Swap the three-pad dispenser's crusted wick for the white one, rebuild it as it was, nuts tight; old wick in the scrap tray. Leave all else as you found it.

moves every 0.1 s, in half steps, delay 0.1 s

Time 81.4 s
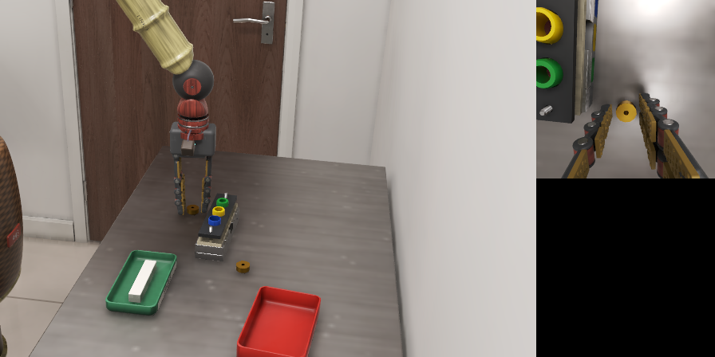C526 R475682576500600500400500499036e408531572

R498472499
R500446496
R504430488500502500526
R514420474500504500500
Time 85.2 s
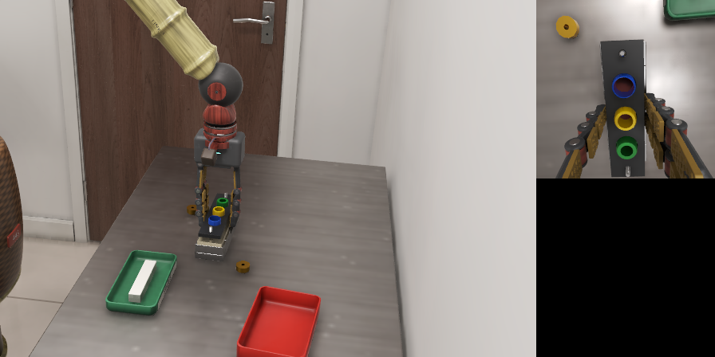C526 R491675552500600500401500514047e413534560

hold
R496492498
R498486499
R499476497
R498466499
R496454498
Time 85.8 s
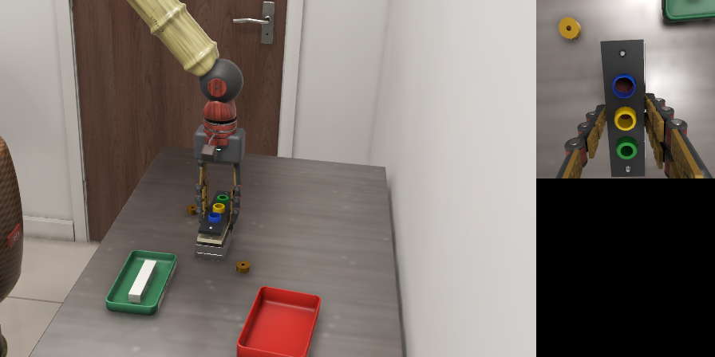C526 R491672552500600500401500514047e411532560

R498444499
R506436497
R518432496
R538436493
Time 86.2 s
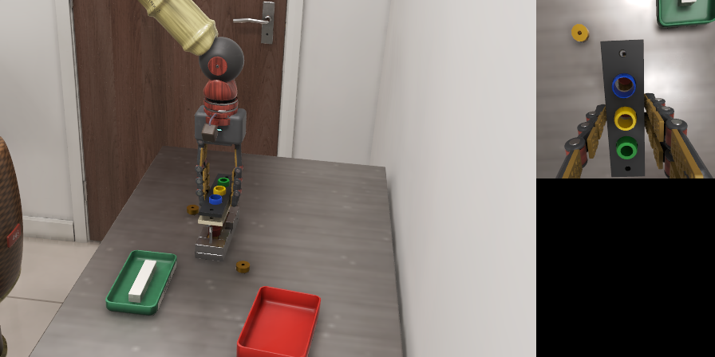C526 R493658552500600500401500514047e407527561

R555450491
R569480490
R572510489
R560546489
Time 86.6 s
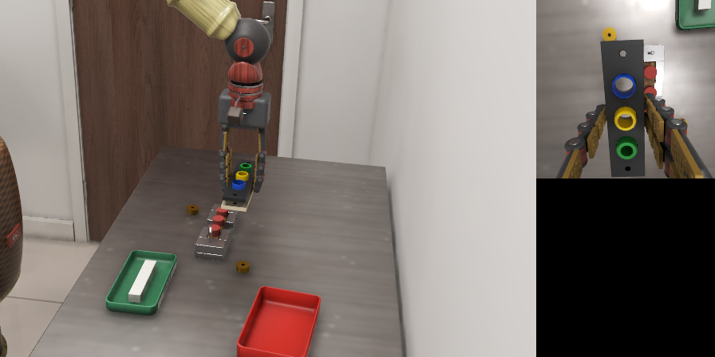C526 R506655550499600500401499514047e415533560

R543572492
R521588495
R505588498499500497500
R498574499
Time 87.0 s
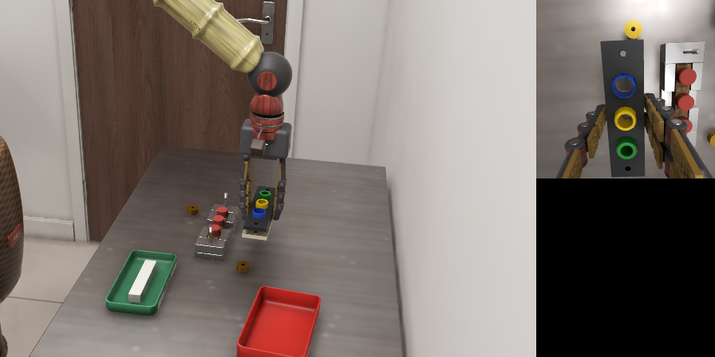C526 R513673549499600500401499514047e424545558

R497556501
R498536499
R496522498
R496510498
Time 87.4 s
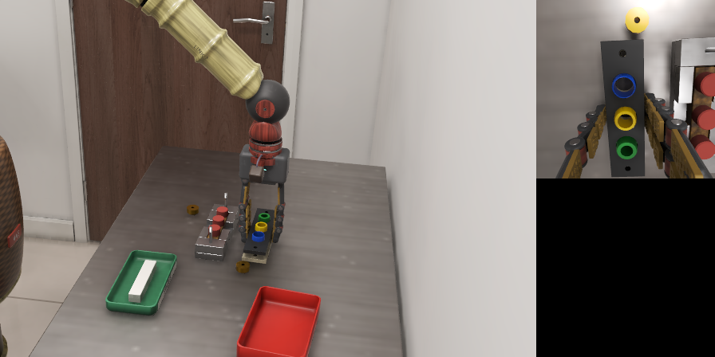C526 R512683549500600500401500514047e427550558

hold
R498496499
hold
hold
R498496499500500500512
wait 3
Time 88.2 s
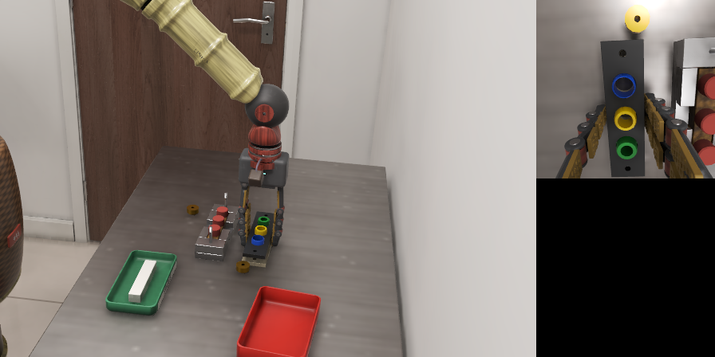C526 R512683549500600500401500514047e428550558

hold
hold
hold
hold
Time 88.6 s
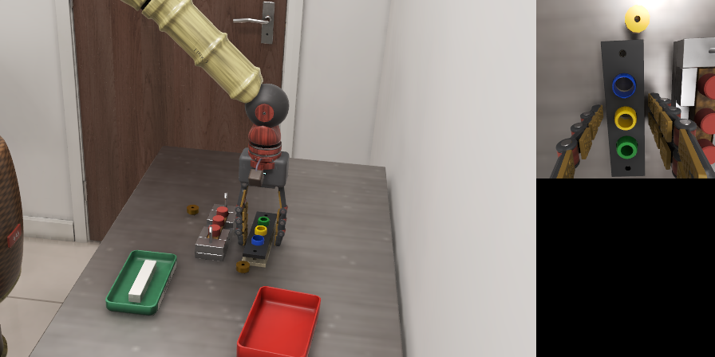C526 R513683549500600500401500514059e428550558

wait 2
R498488499
R496476500
R492456502
R485444506500500500477
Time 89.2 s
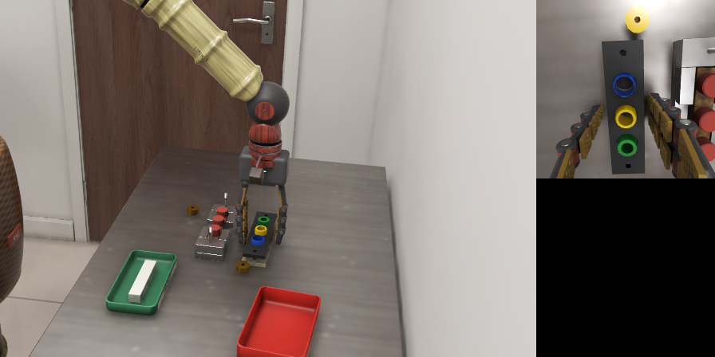C526 R512679549500600500401500514059e426548558

R474438513
R462444520
R448460529
R436478534
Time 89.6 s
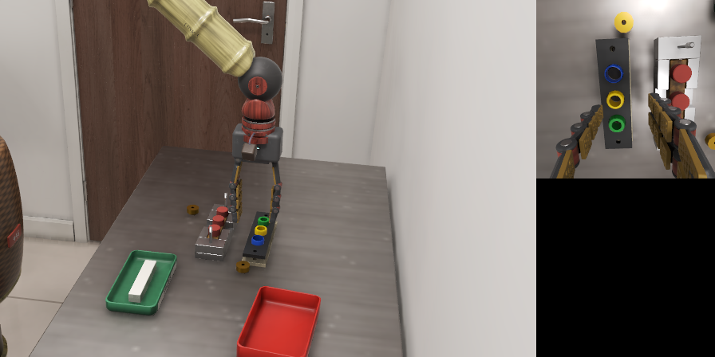C526 R507669553501600500401501514057e418538561

R434494537
R441502534
R457502525
R472502514
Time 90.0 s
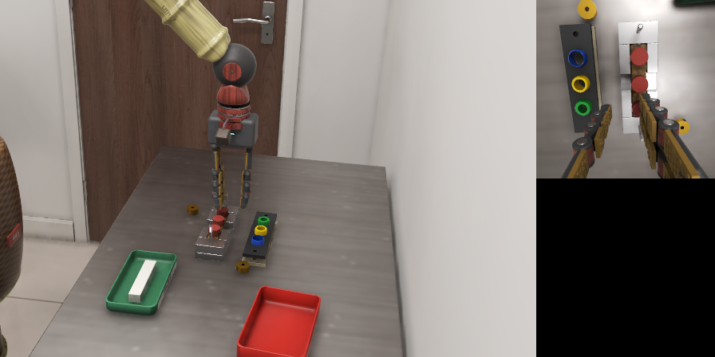C526 R494668560501600499401501514036e411532565

R486498504
R494498499
hold
hold
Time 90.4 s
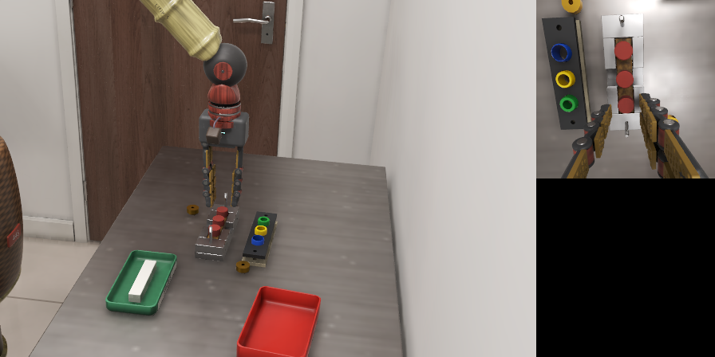C526 R492669562500600500401500514036e411531565

R498500499
R498508499
R498516499
R496520498
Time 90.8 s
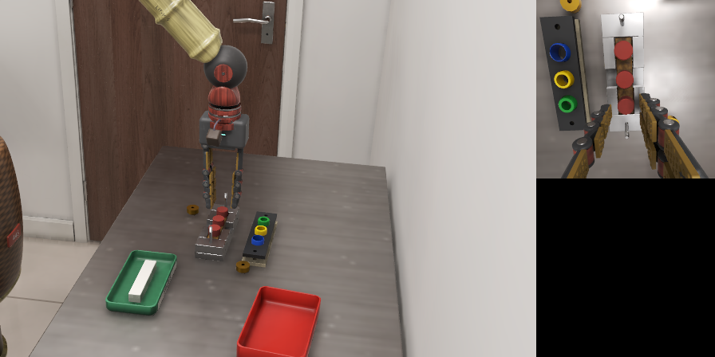C526 R492671562500600500401500514036e412532565

R496516498
R496512498
hold
hold
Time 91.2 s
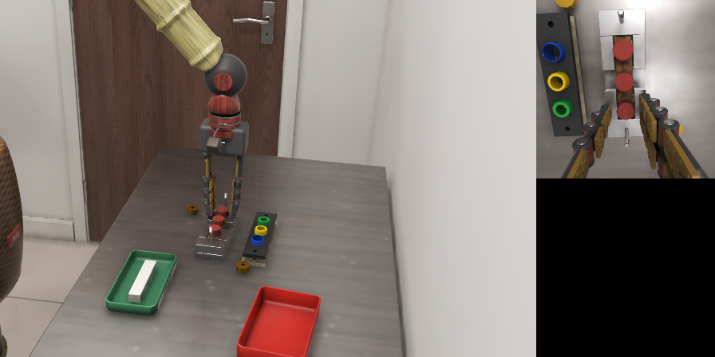C526 R492674562500600500401500514036e413534565

hold
R498496499500500500483
hold
hold
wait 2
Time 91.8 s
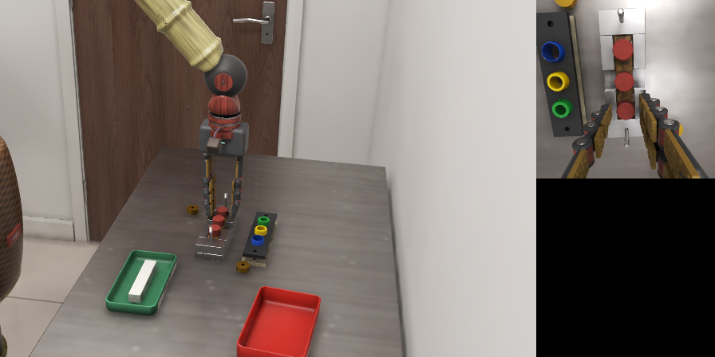C526 R492674562500600500401500514030e413534565

hold
hold
hold
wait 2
R494488499
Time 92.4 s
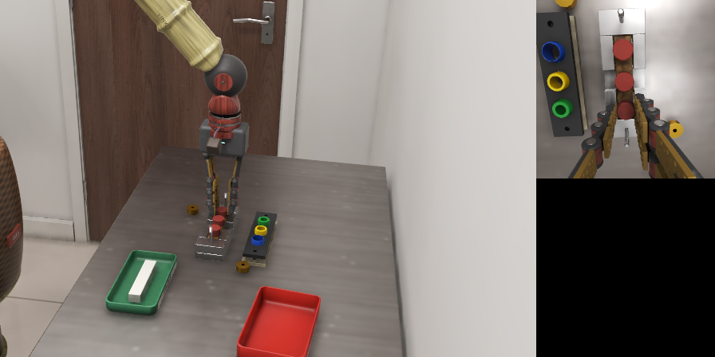C526 R492674562500600500401500514022e413534565

R489480499
R477468501
R461464504
R446472507
